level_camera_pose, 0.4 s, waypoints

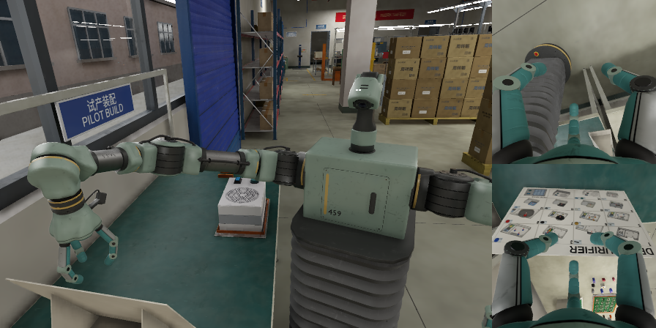R -357 436 544, 2 100 7, 76 3 -65, 57, tips 0 -37 147, 32 19 146, -32 18 147. L 472 501 370, -1 100 0, -1 0 -100, 93, tips 0 55 146, 47 -27 146, -47 -27 146. Base. Camera 1545, -1 36 93, 100 3 0
R411609386502600507576503435057t500500500i500500500m500500500 L618625343499600500499500400093t500500500i500500500m500500500 B500500500

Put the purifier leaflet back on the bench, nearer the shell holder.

R409612379501600507573504432057 L618625342499600500498500400094t500499501
